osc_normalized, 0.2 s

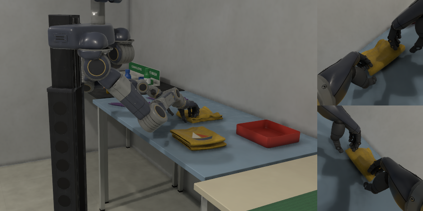R 413 310 31, 19 31 -93, 44 82 37, 34, tips 15 22 124, 21 71 125, 4 71 125, -13 72 122, -28 74 109. L 340 429 29, 41 4 -91, -85 -35 -40, 33, tips 15 -23 124, 21 -71 125, 4 -71 125, -12 -72 122, -28 -74 109. Base. Camera 480 -1511 564, -12 96 -25, 99 13 2

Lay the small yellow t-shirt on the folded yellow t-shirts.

[0.003, 0.000, -0.028, 0.000, 0.000, 0.000, 0.28, 0.000, 0.000, 0.000, 0.000, 0.000, 0.000, 0.000, 0.000, 0.000, 0.000, 0.000, 0.000, 0.000, 0.000, 0.000, -0.002, 0.002, -0.025, 0.000, 0.000, 0.000, 0.30, 0.000, 0.000, 0.000, 0.000, 0.000, 0.000, 0.000, 0.000, 0.000, 0.000, 0.000, 0.000, 0.000, 0.000, 0.000, 0.000, 0.000, 0.000]
